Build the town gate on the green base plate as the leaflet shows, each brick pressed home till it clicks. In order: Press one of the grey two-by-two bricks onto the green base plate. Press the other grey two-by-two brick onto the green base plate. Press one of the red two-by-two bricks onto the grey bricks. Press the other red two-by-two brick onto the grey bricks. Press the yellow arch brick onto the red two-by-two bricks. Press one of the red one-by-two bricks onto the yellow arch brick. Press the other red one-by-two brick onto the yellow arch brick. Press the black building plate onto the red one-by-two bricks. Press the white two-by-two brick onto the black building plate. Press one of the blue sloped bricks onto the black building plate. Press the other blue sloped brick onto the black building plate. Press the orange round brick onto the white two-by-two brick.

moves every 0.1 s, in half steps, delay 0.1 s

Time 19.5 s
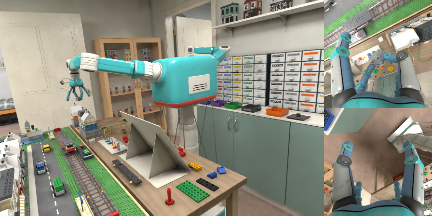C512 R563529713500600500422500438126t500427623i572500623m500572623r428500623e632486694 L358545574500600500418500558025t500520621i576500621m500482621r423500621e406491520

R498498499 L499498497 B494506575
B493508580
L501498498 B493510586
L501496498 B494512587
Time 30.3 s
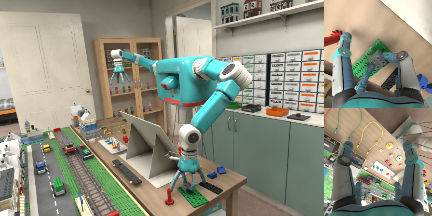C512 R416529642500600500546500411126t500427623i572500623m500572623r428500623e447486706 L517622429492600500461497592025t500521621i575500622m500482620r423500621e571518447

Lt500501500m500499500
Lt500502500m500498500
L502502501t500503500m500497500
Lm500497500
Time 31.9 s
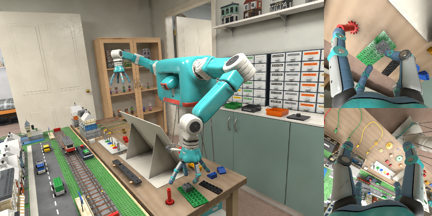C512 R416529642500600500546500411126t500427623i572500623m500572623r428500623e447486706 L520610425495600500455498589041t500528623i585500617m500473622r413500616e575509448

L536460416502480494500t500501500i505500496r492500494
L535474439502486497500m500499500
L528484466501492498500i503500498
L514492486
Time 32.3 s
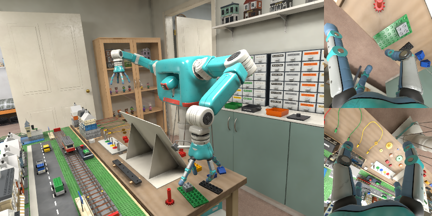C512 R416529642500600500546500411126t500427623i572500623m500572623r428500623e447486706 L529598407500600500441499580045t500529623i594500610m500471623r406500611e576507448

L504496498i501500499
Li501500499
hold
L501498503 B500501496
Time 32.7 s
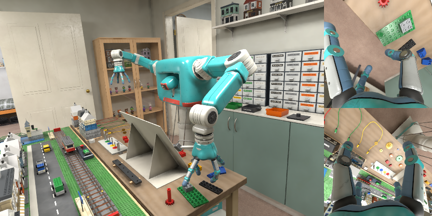C512 R416529642500600500546500411126t500427623i572500623m500572623r428500623e447486706 L530597405500600500440500580045t500530623i596500609m500471623r404500609e576507448

B500501485
R501498503 B500501469
L499496502 B500500454
R501498503 L497498501 B500499443
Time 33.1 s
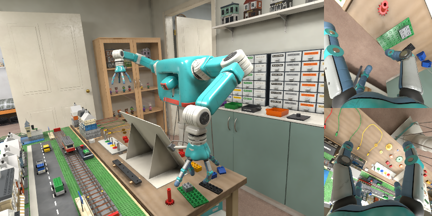C512 R419529647500600500541500409126t500427623i572500623m500572623r428500623e453486710 L522597405500600500443500582045t500530623i597500608m500471623r404500609e570507446

R499498502 L494500501 B500498434
L497498501 B500497431
B501495434
B501493441
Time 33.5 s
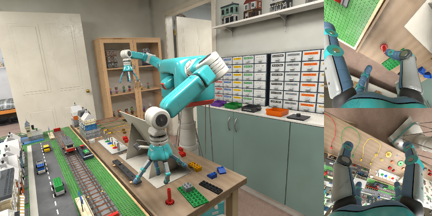C512 R431529666500600500524500403126t500427623i572500623m500572623r428500623e477486721 L489597409500600500459500591045t500530623i597500608m500471623r404500609e543508441

B501492450
B501490465
L503498499 B500489483
L504498498 B494488496
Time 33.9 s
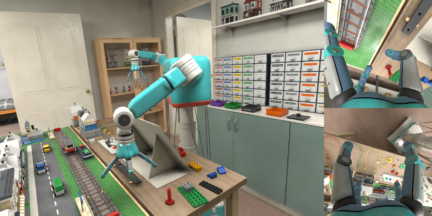C512 R443529679500600500510500400126t500427623i572500623m500572623r428500623e496486727 L462597417500600500473500596045t500530623i597500608m500471623r404500609e521508440

R504496498 L508498498 B483488498
L511496498 B474489487
B475491478
R502498504 L499496502 B487491477
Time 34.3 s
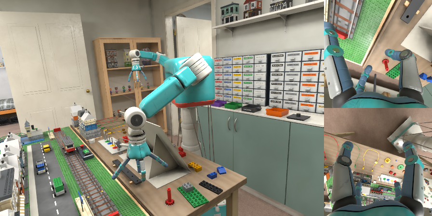C512 R447529677500600500513500401126t500427623i572500623m500572623r428500623e499486727 L476598416500600500470500595045t500530623i597500608m500471623r404500609e534507441

B497491483
R486504500 L488502504 B502492505
B502493528
L512496496 B502493548
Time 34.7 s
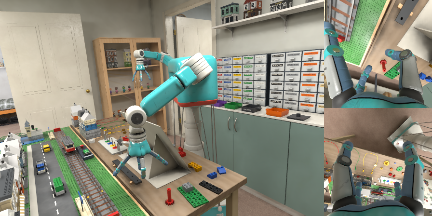C512 R452529681500600500511500401126t500427623i572500623m500572623r428500623e506486729 L474597419500600500472500596045t500530623i597500608m500471623r404500609e533507442

R506496499 B502495558
B502496566
L498502499 B503496574
L506498499 B503497575
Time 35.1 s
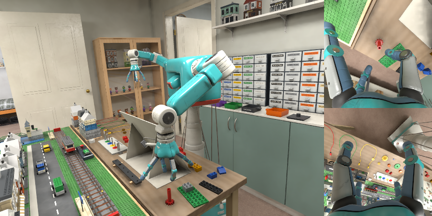C512 R440529666500600500526500403126t500427623i572500623m500572623r428500623e485486722 L504597411500600500458500591045t500530623i597500608m500471623r404500609e557507443

B503500572
R498498499 B503502568
B502503563
R500498500 B501504553
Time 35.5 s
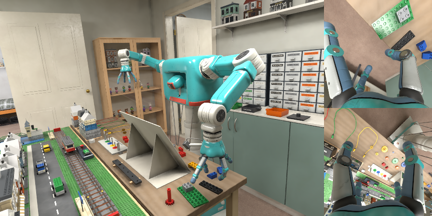C512 R426529643500600500546500411126t500427623i572500623m500572623r428500623e457486708 L542597407500600500440500580045t500530623i597500608m500471623r404500609e587507450

L499496502 B502506539
R501498503 B502507525
L497500498 B501508511
R502498504 L497498501
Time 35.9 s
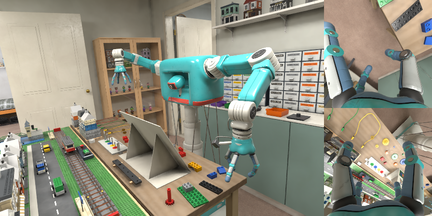C512 R420529629500600500556500417126t500427623i572500623m500572623r428500623e443486697 L563597408500600500430500572045t500530623i597500608m500471623r404500609e603507457

hold
R503496502
hold
hold
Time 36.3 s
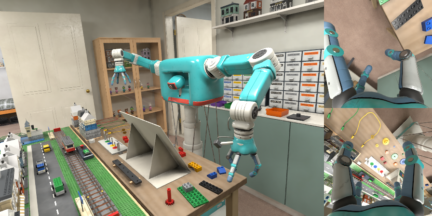C512 R420529629500600500557500418126t500427623i572500623m500572623r428500623e443486697 L564597408500600500430500571045t500530623i597500608m500471623r404500609e604507457

hold
hold
L492498523 B500500500
L480498549
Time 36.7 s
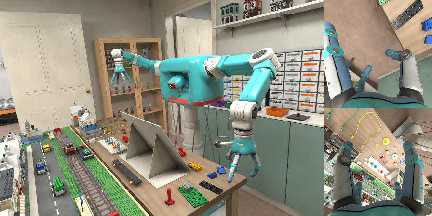C512 R420529629500600500557500418126t500427623i572500623m500572623r428500623e443486696 L564597408500600500430500571045t500530623i597500608m500471623r404500609e604507457

L469498576500496500500
L462498594500492500500
L455500604500490500500
L453500608500490500500
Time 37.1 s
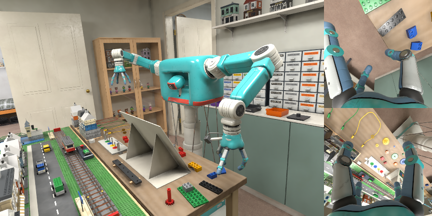C512 R420529629500600500557500418126t500427623i572500623m500572623r428500623e443486696 L557598424500600500428500569045t500530623i597500608m500471623r404500609e606504458

L451500611500488500500
L452500612500488500500
L454500613500490500500
L453500611502490501500
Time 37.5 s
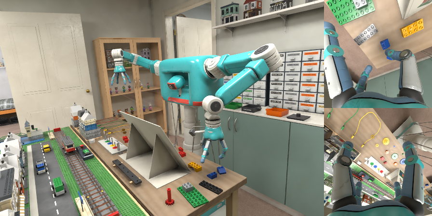C512 R420529629500600500557500418126t500427623i572500623m500572623r428500623e443486696 L546598448500600500423500563045t500530623i597500608m500471623r404500609e605504458

L452500609502488501500e457528486
L452500612499488502500
L452500612500488500500
L453500611502488501500
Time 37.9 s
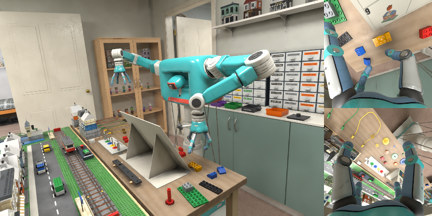C512 R420529629500600500557500418126t500427623i572500623m500572623r428500623e443486696 L536598472500600500418500557045t500530623i597500608m500471623r404500609e597510455

L453500611502488501500
L452500612500488500500
L452500612500490500500
L452500612500490500500e386566523
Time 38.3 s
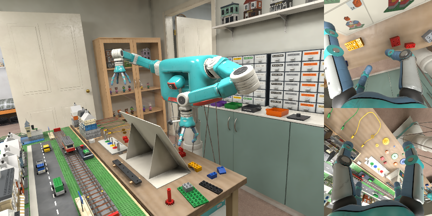C512 R420529629500600500557500418126t500427623i572500623m500572623r428500623e443486696 L526599493500600500414500551045t500530623i597500608m500471623r404500609e579524453

L452502612500488500500e383564535
L453506611502488501500e388564550
L456516603502490501500
L464526591500494500500
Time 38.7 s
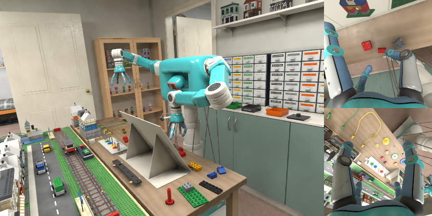C512 R420529629500600500557500418126t500427623i572500623m500572623r428500623e443486696 L514600521500600500410500543045t500530623i597500608m500471623r404500609e555539461

L475534563
L488536533
L497522512
L501506503
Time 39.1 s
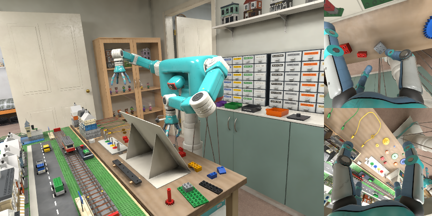C512 R420529629500600500557500418126t500427623i572500623m500572623r428500623e443486696 L508607535500600499409500541045t500530623i597500608m500471623r404500609e542549471

hold
hold
L501516503
L499536504
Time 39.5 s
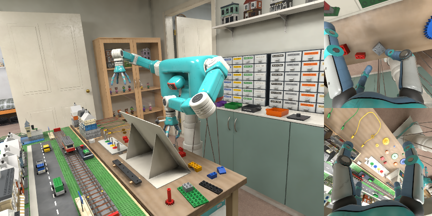C512 R420529629500600500557500418126t500427623i572500623m500572623r428500623e443486696 L508608535500600500409500541045t500530623i597500608m500471623r404500609e542549472

L499546504
L499546504
L501540503
L502532501t500497500m500503500
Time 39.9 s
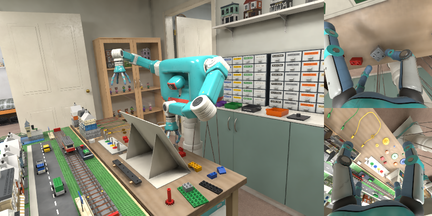C512 R420529629500600500557500418126t500427623i572500623m500572623r428500623e443486696 L507618536500600500409500541045t500530623i597500608m500471623r404500609e544554474

L500522500t500495499i499500501m500508498r501500501
L500512500t500498500m500502500r499500500
Lt500493498i498500502m500510497r501500501
Lt500501501i500500499m500498501r500500499
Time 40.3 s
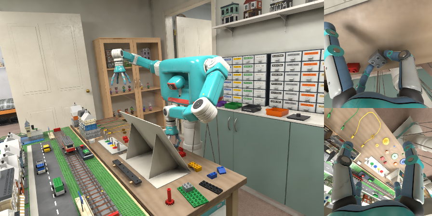C512 R420529629500600500557500418126t500427623i572500623m500572623r428500623e443486696 L507623536500600500409500541037t500526622i596500609m500475622r404500609e545556475

Lt500498501i501500499m500501501
Lt500498501i501500499m500501502
Lt500496500m500503501
Lt500496499m500505499r497500498
